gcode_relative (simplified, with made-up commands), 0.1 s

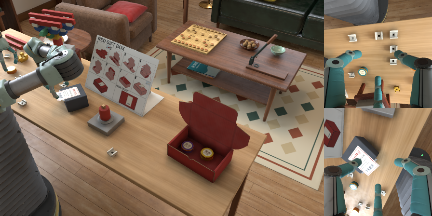R 418 -185 907, 15 -4 -99, -94 29 -16, 86, tips 0 -51 146, 44 26 146, -44 25 146. L 418 196 906, -10 -11 -99, -40 91 -6, 85, tips 0 51 146, 44 -25 147, -44 -25 146. Base. Camera -278 -1217 1806, 63 40 -67, 53 -85 0

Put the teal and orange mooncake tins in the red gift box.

T1 G91 G1 X0.0 Y0.0 Z0.0 A0.0 B0.0 C0.0 S86.1
T2 G91 G1 X0.0 Y0.0 Z0.0 A0.0 B0.0 C0.0 S86.1
M100 (base) -1.6 23.7 0.1
